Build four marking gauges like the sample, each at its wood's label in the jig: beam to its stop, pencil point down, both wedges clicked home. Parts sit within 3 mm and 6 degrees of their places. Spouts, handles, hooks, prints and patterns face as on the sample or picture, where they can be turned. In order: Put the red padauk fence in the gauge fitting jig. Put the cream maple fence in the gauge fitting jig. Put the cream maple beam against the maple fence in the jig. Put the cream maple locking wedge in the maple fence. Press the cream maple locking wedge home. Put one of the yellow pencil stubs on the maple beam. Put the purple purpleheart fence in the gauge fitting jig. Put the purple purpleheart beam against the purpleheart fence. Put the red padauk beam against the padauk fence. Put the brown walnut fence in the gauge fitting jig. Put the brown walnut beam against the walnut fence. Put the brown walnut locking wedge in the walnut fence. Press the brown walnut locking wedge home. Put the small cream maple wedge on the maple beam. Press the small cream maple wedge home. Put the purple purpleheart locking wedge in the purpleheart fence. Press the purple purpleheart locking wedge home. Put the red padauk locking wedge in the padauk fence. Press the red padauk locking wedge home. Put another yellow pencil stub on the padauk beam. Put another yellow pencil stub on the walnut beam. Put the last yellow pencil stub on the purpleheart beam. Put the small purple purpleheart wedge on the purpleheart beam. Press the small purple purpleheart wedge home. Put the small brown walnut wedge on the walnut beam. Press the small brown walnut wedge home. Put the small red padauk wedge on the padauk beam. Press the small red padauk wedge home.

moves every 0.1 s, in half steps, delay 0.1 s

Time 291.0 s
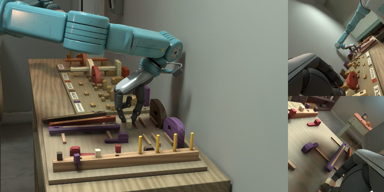C516 R497588519498600499405498469003t515533624i516559625m506544566e474528481 L421559676533586460445551566005t515463624i521444625m504443625e339544672

R464422580500526500500e511486517 L497514534518462518500
R458416596500532500500e514484524 L497516540520456522500
R454426604501534502500 L497514540518458523500
R452454609501536502500 L499510529512468519500
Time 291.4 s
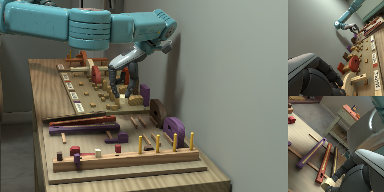C516 R489573535499600500401499487004t515533624i516559625m506545564e477525486 L420563683528594480423535554005t515463624i521444625m504443625e330543674

R451478611501536502500 L500506520507480512500
R450494610501536502500 L499504509504490505500
R452500609501536502500
R452502609500536500500e517502551
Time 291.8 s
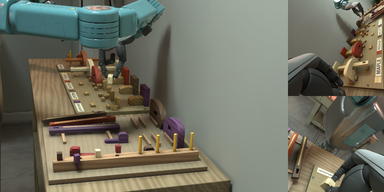C516 R479568558498600499401499512004t515533624i516559625m506545564e481526496 L420564687523596488414526545005t515463624i521444625m504443625e329542675

R451502611502536499500e516498554
R451502611502536499500
R453502611503538501500
R453502611503538501500
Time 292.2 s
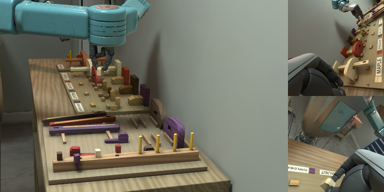C516 R469568581499600499407499537004t515533624i516559625m506545564e484526508 L420564687523596488415526545005t515463624i521444625m504443625e329542675

R451502611503536501500
R451502611502536499500e505494574
R453502611502536499500e500490578
R453502611502536499500e495490582
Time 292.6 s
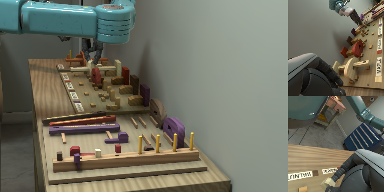C516 R459568603499600500419499559004t515533624i516559625m506545564e485526524 L420564687523596488415526545005t515463624i521444625m504443625e329542675

R453502611502538499500e490490584
R453504611502538499500e485488584
R452504613502536499500e478486592
R452504613502536499500e470486595
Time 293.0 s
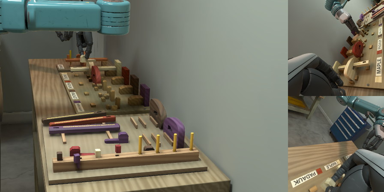C516 R449568626499600500437499578004t515533624i516559625m506545564e482523542 L420564687523596488415526545005t515463624i521444625m504443625e329542675

R454506612502536499500e462486592
R454520608502536499500e455492590
R457536600504532498500
R467554581504526498500
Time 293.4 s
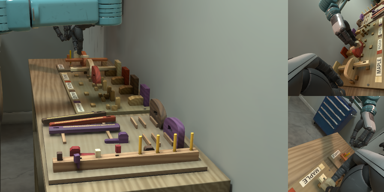C516 R439570648498600500459500591004t515533624i516559625m506545564e473521561 L420564687524596488415526545005t515463624i521444625m504443625e329542675

R478562557502518499500
R491554530502510499500
R498538512t502506499
R501520502502502499500 L500500500
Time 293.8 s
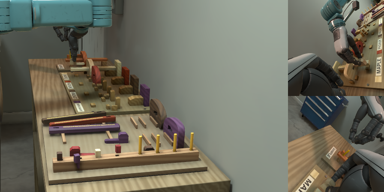C516 R435581658499600501469499595004t515533624i516559625m506545564e468526568 L420564687523596488415526545005t515463624i521444625m504443625e329542675

hold
hold
hold
R502504499500490500500
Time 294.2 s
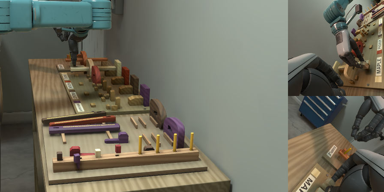C516 R435582659499600501470499595004t516533624i516559625m506545564e468527568 L420564687524596488415526545005t515463624i521444625m504443625e329542675

R503506497499482498500
R506506498499482498500
R512502502500488500500
R514502503
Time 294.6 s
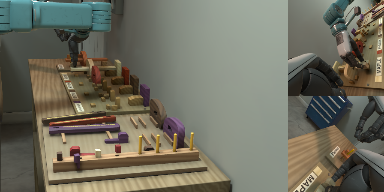C516 R436583658500600501460499592004t516533624i516559625m506545564e468529568 L420564687524596488415526545005t515463624i521444625m504443625e329542675

R514502503
R512500504
R512500504
R515500505
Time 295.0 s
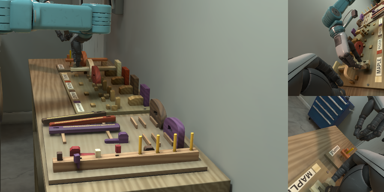C516 R439584659499600501459499591004t516533624i516559625m506545564e468530568 L420564687524596488415526545005t515463624i521444625m504443625e329542675

R520500507
R525500509
R525500507
R519500505e499496503
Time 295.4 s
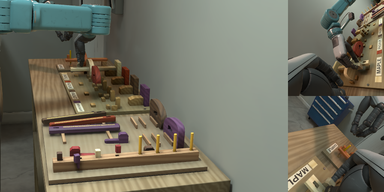C516 R443584660499600501459499591004t516533624i516559625m506545564e467531569 L420564687524596488415526545005t515463624i521444625m504443625e329542675

R512500504t500504499i500496499
R508500503t500501500i500499500
R503500501t500499500i500501500
Rt500499500i500501500
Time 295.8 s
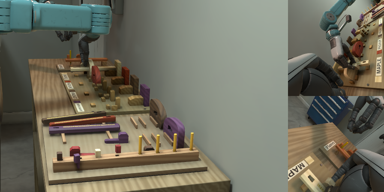C516 R445584661499600501459499591005t516532624i516560626m506545564e467530569 L420564687524596488415526545005t515463624i521444625m504443625e329542675

Rt500498500i500502500
Rt501497500i500502500
hold
Rt500499500i500502500m500500502
